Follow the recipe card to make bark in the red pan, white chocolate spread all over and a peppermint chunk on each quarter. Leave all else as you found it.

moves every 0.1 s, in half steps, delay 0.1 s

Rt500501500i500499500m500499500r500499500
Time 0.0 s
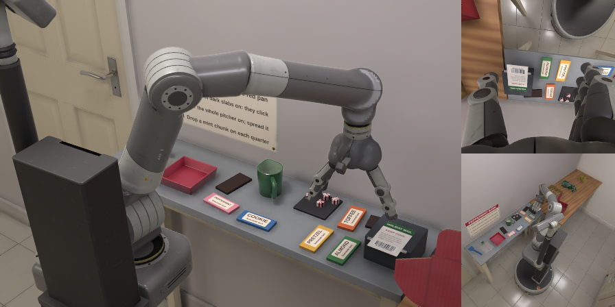C531 R565712546500600500416500555152t500408676i530590678m500590678r470590678e472621521

R481504522500508500500t500509500i500491500m500491500r500491500
R453510556500518500500t500512500i500488500m500488500r500488500
R434514580499524498500t500511499i500489499m500489499r500489499
R429516584499526498500t500508499i500490499m500490499r500490499e447476563
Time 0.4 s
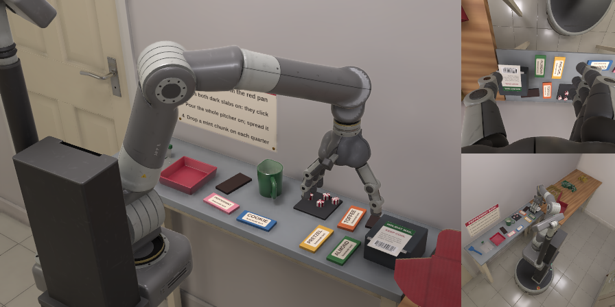C531 R558713554500600500422500562139t500417677i530579679m500579679r470579679e468619525

R430516580500526500500t500507500i500489500m500489500r500489500
R432514581500524500500t500506500i500488500m500488500r500488500
R432514581500524500500t500507500i500488500m500488500r500488500
R430516582500526500500t500508500i500488500m500488500r500488500
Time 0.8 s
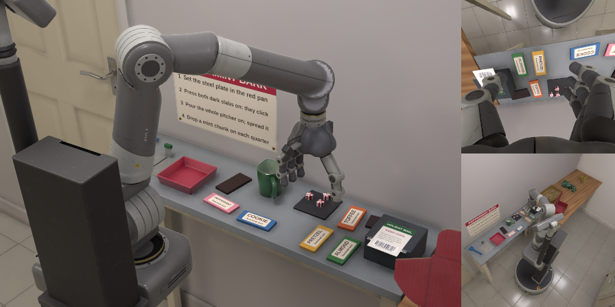C531 R542717572501600499436502577117t500426676i530566678m500566678r470566678e457615537

R432516581500526500500t500508499i500488500m500488500r500488500
R432516581500526500500t500509499i500488500m500488500r500488500
R432516581501526502500t500510500i500488500m500488500r500488500
R432516581500524500500t500510500i500488500m500488500r500488500
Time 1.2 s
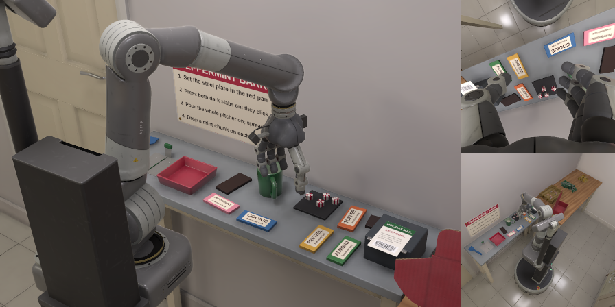C531 R527720591501600498453503588093t500435676i530551678m500551678r470551678e449614544

R432516581500524500500t500511500i500488500m500488500r500488500
R432514581500526500500t500511500i500488500m500488500r500488500
R432516581501526502500t500510500i500488500m500488500r500488500
R432516581501526502500t500512500i500495500m500495500r500495500e544506496
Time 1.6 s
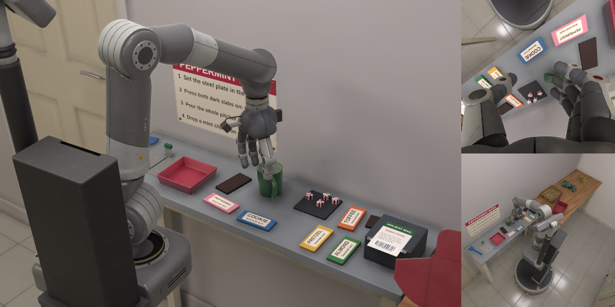C531 R512724609501600496471504596067t500447676i530537678m500537678r470537678e449614546

R432516581500526500500t500512500i500496500m500496500r500496500e554510501
R432516581500526500500t500512500i500498500m500498500r500498500e557512511
R431516584501526502500t500512500e558516523
R433516583501526502500t500503499i500497499m500497499r500497499e554518535
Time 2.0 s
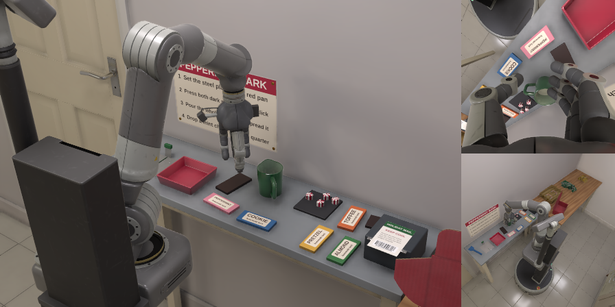C531 R496728627500600495491505599048t500460676i530531678m500531678r470531678e460616547

R432516581502526499500t500510497i500493498m500493498r500493498e549520546
R432516581500526500500t500503499i500499500m500499500r500499500
R432516581500526500500t500509499i500498500m500498500r500498500
R432516581502526499500t500500501i500504501m500504501r500504501
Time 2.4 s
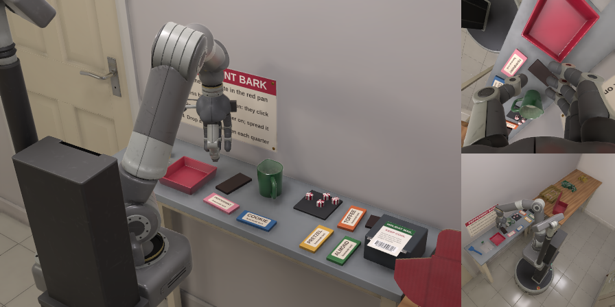C531 R481731645500600494511506599037t500467675i530528677m500528677r470528677e472621558

R430514580503526501500i500503501m500503501r500503501
R432514581501526502500
R435516582500526500500
R432516581500526500500e501538577
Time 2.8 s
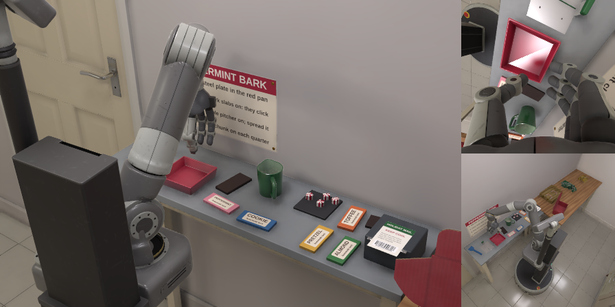C531 R466735664498600494531507595039t500468675i530530678m500530678r470530678e476627575

R430516580503526501500e496542576
R432516581503526501500
R438514574500524500500
R445512565500520500500
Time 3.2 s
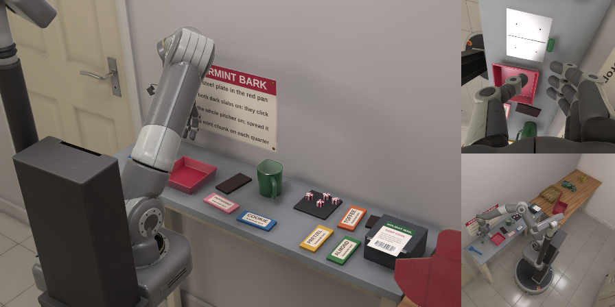C531 R451739682497600494550507587040t500468675i530530678m500530678r470530678e474637593

R459508550503516501500
R474504533503510501500
R487502518502506499500
R494502507
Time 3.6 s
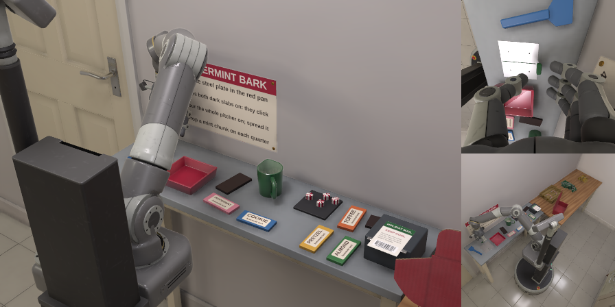C531 R443740692496600494559507581040t500468675i530530678m500530678r470530678e469644604

hold
hold
hold
hold
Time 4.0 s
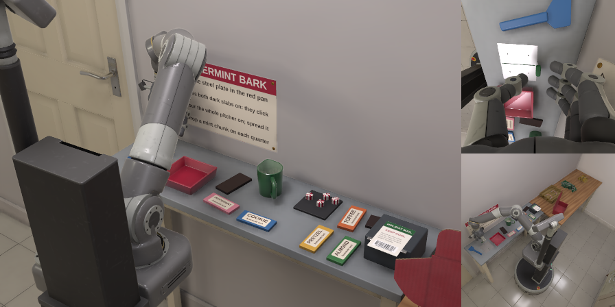C531 R442741692496600494559507580040t500468675i530530678m500530678r470530678e469644604

R499528498t500504501i500495500m500495500r500495500
R499556498
R499556498t500504500i500495500m500495500r500495500e516520513
R499536498t500505500i500495500m500495500r500495500
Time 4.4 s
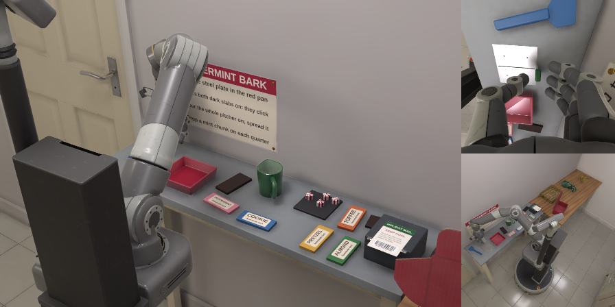C531 R442747692496600494559507580034t500470676i530527678m500527678r470527678e469646606

R499518498t500502500i500499500m500499500r500499500
Rt500507498i500497499m500497499r500497499
R500500500t500503500i500498500m500498500r500498500
Rt500505498i500497499m500497499r500497499
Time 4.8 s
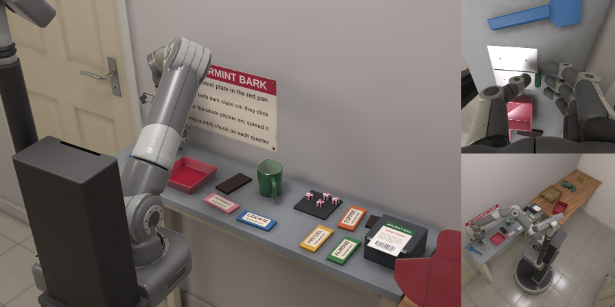C531 R442752692496600494559507580025t500475675i530523678m500523678r470523678e471648607

Rt500501500i500498500m500498500r500498500
Rt500503500i500496500m500496500r500496500
Rt500502501
Rt500503501i500496500m500496500r500496500
Rt500503500i500496500m500496500r500496500
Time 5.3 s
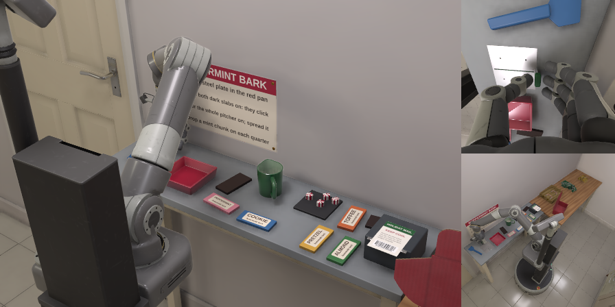C531 R442752692496600494559507580018t500478675i530519678m500519678r470519678e471648607

Rt500504500i500496500m500496500r500496500
Rt500504500i500496500m500496500r500496500
Rt500504500i500496500m500496500r500496500
Rt500499500i500496500m500501500r500496500
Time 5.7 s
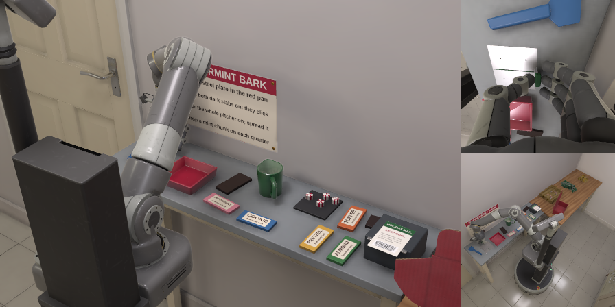C531 R442752692496600494559507580010t500482676i530515678m500515678r470515678e471648607

Ri500496500m500501500r500496500
Ri500495500r500495500
Ri500495500r500495500
Rt500509497i500497498m500495498r500497498
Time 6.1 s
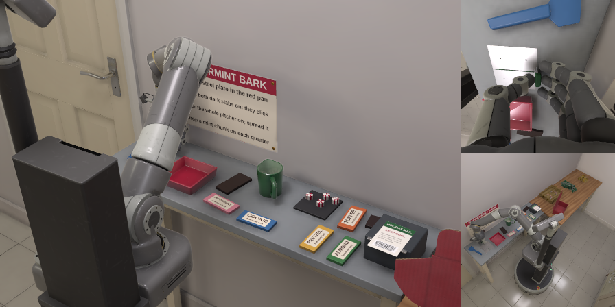C531 R442752692496600494559507580012t500481676i530510678m500516678r470510678e471648607

Rt500519492i500493496m500489496r500493496
Rt500499500i500501500m500499500r500501500
Rt500506498i500497500m500493498r500497500
Rt500514493i500493498m500487495r500493498
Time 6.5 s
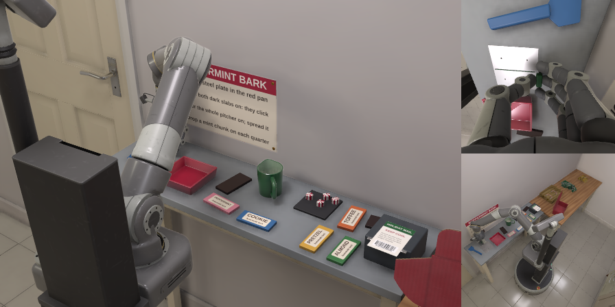C531 R442752692496600494559507580007t500485674i530504676m500516678r470504676e471648607

Rt500522489i500489495m500485494r500489495
hold
Ri500495498m500482493r500495498
Rm500480493
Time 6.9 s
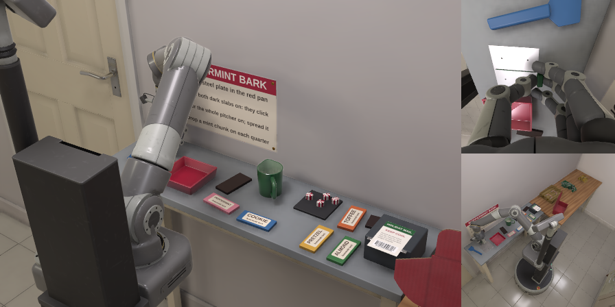C531 R442752692496600494559507580006t500488674i530497673m500517678r470497673e471648607

Rt500517491m500479492
Ri500499500r500499500
hold
R500484500
R500460500
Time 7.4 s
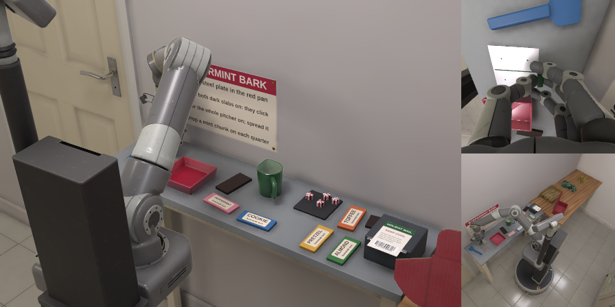C531 R442752692496600494559507580006t500489673i530494672m500518678r470494672e471648607

R500442496
R501434491
R500430483502500499500
R501420468505500496500t500517492m500478491
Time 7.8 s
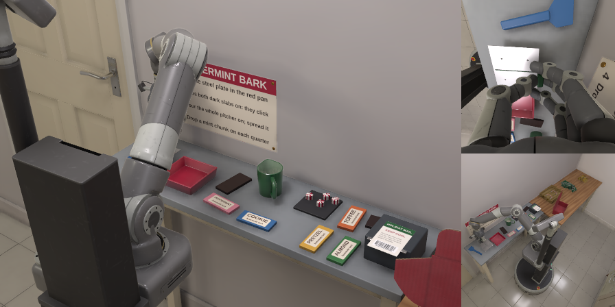C531 R442739690497600495559506580006t500489673i530494672m500518678r470494672e469643603

R506416453509500495500
R514422441509498495500e488440417
R529444436508498493500e488444411
R546468429508500493500e482448406
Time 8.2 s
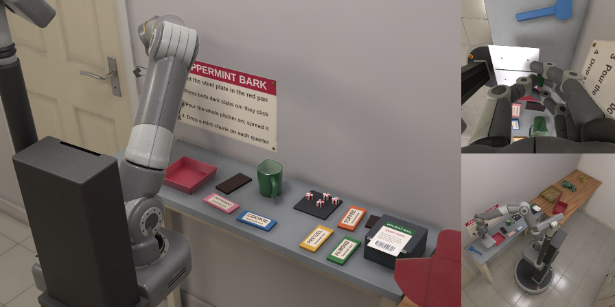C531 R444722680501600502558497581006t500489674i530494672m500518678r470494672e466630587

R558492431508500493500
R567516441508500493500
R566536458507500495500i500499500m500477491r500499500
R554546480507500495500
